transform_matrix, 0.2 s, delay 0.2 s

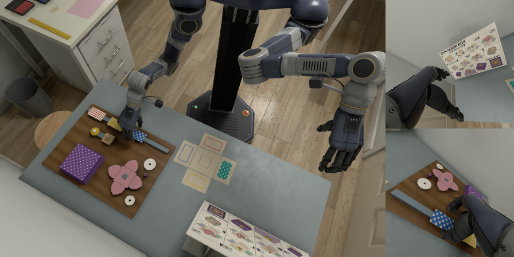R 438 -387 53, 1 0 -100, 94 -35 1, 51, tips 15 14 124, 24 80 125, 6 80 125, -10 40 66, -21 39 60. L 556 233 381, 0 0 -100, -100 0 0, 96, tips 15 12 123, 21 -106 124, 4 -106 125, -13 -107 122, -28 -104 102. Base. Camera 854 -92 1020, -43 -5 -90, -14 99 1
right matrix: 0.352 0.936 0.013 0.438 0.936 -0.352 -0.003 -0.387 0.002 0.014 -1.000 0.053; gripper: 0.051; thumb: 0.015 0.014 0.124; index: 0.024 0.080 0.125; middle: 0.006 0.080 0.125; ring: -0.010 0.040 0.066; little: -0.021 0.039 0.060
left matrix: 0.000 -1.000 -0.002 0.556 -1.000 0.000 0.002 0.233 -0.002 0.002 -1.000 0.381; gripper: 0.096; thumb: 0.015 0.012 0.123; index: 0.021 -0.106 0.124; middle: 0.004 -0.106 0.125; ring: -0.013 -0.107 0.122; little: -0.028 -0.104 0.102
base: 0.000 0.000 0.000

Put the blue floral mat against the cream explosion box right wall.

right matrix: 0.350 0.937 0.013 0.439 0.937 -0.349 -0.012 -0.386 -0.006 0.016 -1.000 0.027
left matrix: 0.000 -1.000 -0.002 0.556 -1.000 0.000 0.000 0.233 0.000 0.002 -1.000 0.381
